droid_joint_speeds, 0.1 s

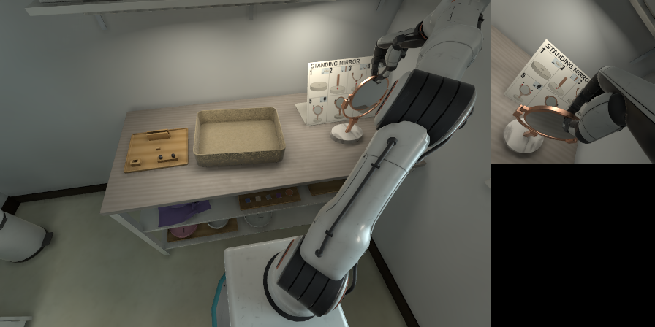R joints 46 36 55 7 69 -75, 658 -475 1099, 3 -12 -99, 100 0 3, 0, tips 22 50 176, 24 77 178, 9 64 89, -15 61 79, -31 59 72. Torso joints 468. Base. Camera 15 142 1526, 59 -10 -80, -16 -99 0

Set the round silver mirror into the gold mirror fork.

[0.01, -0.12, 0.26, 0.19, -0.25, -0.03, 1.00, 0.000, 0.000, 0.000, 0.000, 0.000, 0.000, 0.000, 0.000, 0.000, 0.000, 0.000, 0.000, 0.000, 0.000, 0.000, 0.000, 0.000, 0.000, 0.00]
